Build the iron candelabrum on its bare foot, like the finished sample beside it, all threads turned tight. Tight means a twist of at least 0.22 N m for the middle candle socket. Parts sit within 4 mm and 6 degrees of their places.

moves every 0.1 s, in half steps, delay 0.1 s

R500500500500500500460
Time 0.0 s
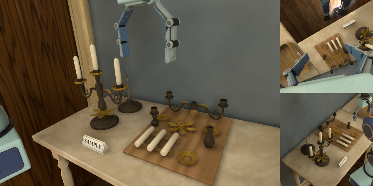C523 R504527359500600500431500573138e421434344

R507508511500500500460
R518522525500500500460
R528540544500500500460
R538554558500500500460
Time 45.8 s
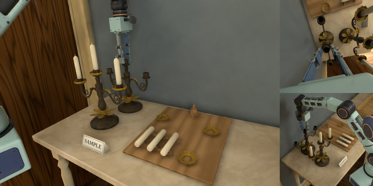C523 R481546469500600499457500410037e442462393

R500502500500392500463
R500502500500392500500
R499500502500398500500
R499500502500436500500
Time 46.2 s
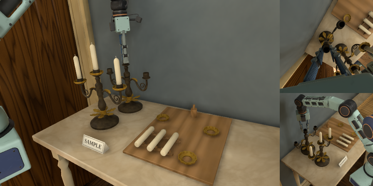C523 R481546469501600499536499407027e446462390

R499500502500478500500
hold
hold
R499500502502546501500
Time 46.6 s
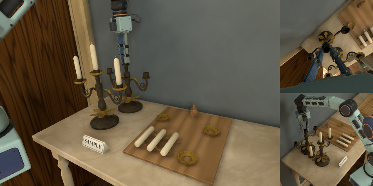C523 R481546469501600500553499415027e448463390

R499500502502590501500
R499500502500606500500
R499500502500608500500
R500500500500608500500
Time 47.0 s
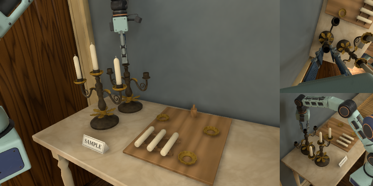C523 R481546469500600500493500400027e445462391

R500500500500610500500
R500500500500610500500
R500500500500608500500
R500500500500606500500
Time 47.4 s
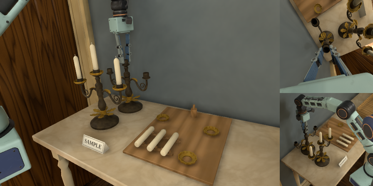C523 R481546470500600500422500437027e441462393

R500500497500606500500e474498512
R500500497500610500500
R498500499498606499500
R498500499500608500500
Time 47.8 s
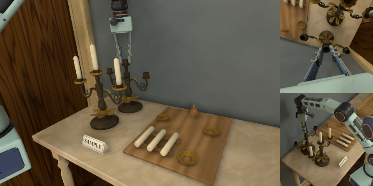C523 R482546470500600500401500512027e437461395

R498500499500610500500
R498500499500606500500
R498500499500608500500
R498500499500608500500
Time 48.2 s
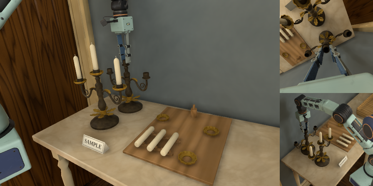C523 R482547470500600500440500580027e433462398

R498500499500608500500
R498500499500608500500
R497498500500610500500
R497498500502608501500
